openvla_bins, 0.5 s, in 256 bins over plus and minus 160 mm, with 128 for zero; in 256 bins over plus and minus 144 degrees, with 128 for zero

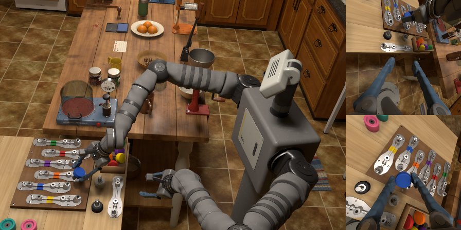R -381 234 1678, -64 58 51, -52 -81 26, 46. L -97 272 1560, -58 18 79, 30 -86 42, 53. Camera 1346, 9 -76 -65

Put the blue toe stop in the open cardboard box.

163 71 198 127 143 140 75 128 128 128 128 128 128 110
